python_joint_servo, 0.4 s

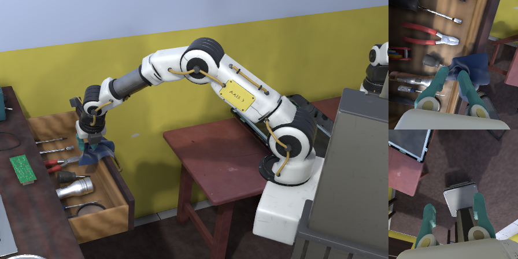R joints -26 26 -1 100 0 55 26, 445 8 391, 0 0 -100, 0 -100 0, 72. L joints 91 52 -2 77 25 38 -66, 84 730 291, 22 26 -94, 71 -71 -3, 18. Torso joints 505. Camera -1049 112 1226, 80 22 -56, 32 -94 9
right.servo_j([-0.461, 0.447, -0.013, 1.737, 0.004, 0.953, 0.445])
right.gripper.move(0.072)
left.servo_j([1.586, 0.914, -0.040, 1.343, 0.444, 0.664, -1.150])
left.gripper.move(0.018)
torso.move(0.505)

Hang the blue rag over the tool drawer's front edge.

right.servo_j([-0.460, 0.446, -0.013, 1.738, 0.005, 0.953, 0.444])
left.servo_j([1.579, 0.890, -0.053, 1.345, 0.435, 0.682, -1.138])
left.gripper.move(0.022)
